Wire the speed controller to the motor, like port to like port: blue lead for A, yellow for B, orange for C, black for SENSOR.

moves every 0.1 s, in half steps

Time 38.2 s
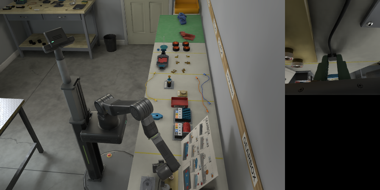C539 R515831480496571571400500495016e490717490

R497420497488500498500
R498400490477502497500
R498386480461504494500
R499382473447504492500
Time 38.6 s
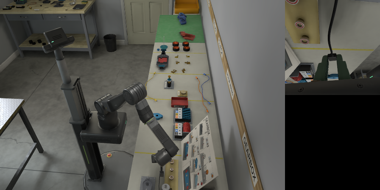C539 R515810477500584554400502496016e482698501

R498380467438506490500
R498380465435506488500
R499378463436508486500
R499374463440508484500
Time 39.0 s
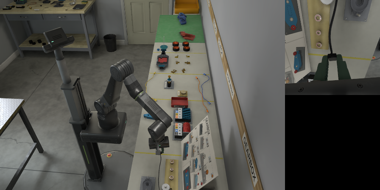C539 R515784469510599510401510499016e466675523

R499372463447508485500
R498372465457506486500
R498370467466506488500
R497370472475506490500
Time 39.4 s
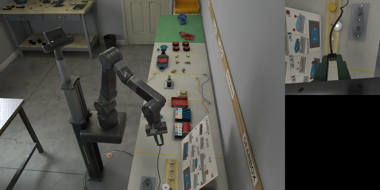C539 R515756461520596480402520499016e451665539

R498370477485506493500
R497372485494506495500
R493374502498506499500
R487384525500504503500
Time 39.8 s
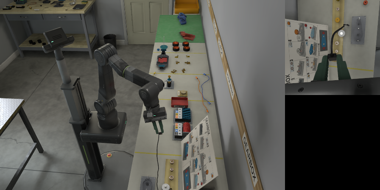C539 R514729460521594474403523503016e444662545

R481418567499504507500
R477460603498506509500
R473500620493508512500
R474530616486508514500
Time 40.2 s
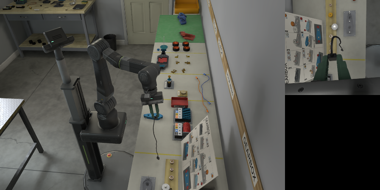C539 R509723481513594470401515507016e433660556

R481564596476508516500
R491590570470508517500
R504608545463508516500
R516616531459508515500
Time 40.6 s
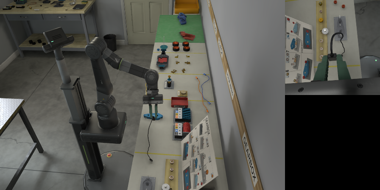C539 R508742494499585447401505510016e429660560

R527616530460506514500
R536608535464506509500
R549598548476504504500
R558592561489502501500
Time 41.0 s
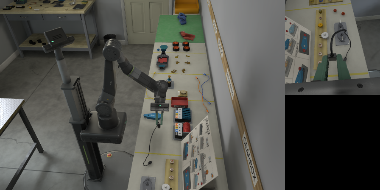C539 R517765503492570429401501513016e452663559

R566582570
R570576576
R571572577
R571572577
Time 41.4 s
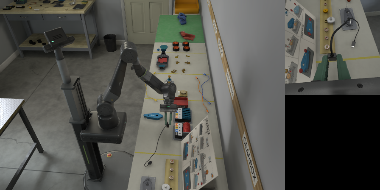C539 R532782519491570429401501514016e474671565

R570574576
R567576573
R560578565
R551580555
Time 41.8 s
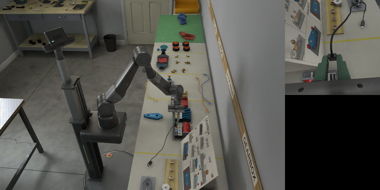C539 R546799534491570429401501514016e493684574

R537574541
R525562529
R516546518
R510532510
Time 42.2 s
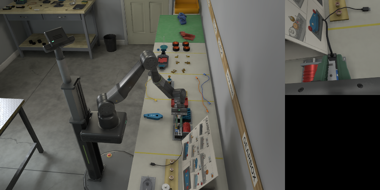C539 R552811540491570429401501514016e503695580

R503516505
hold
hold
hold
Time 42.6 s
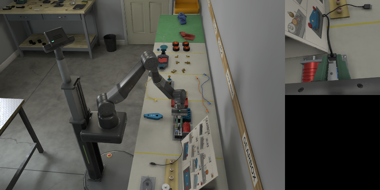C539 R552813541491570429401501513016e505697581

hold
hold
R498498496
R497498495
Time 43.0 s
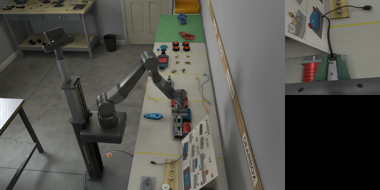C539 R552812540491570429401501513016e505697580

hold
hold
hold
R501508498
R503518500
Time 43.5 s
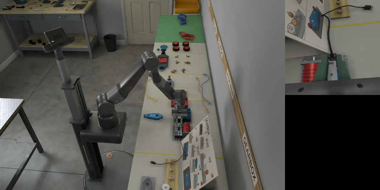C539 R552814540491570429401501513016e505697580

R506520499
R507518498
R505516497
R504512498
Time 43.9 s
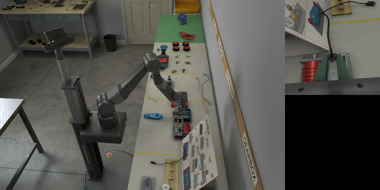C539 R554818540491570429401501513016e508701581

R500510500
R498510499
R498512499
R498512499
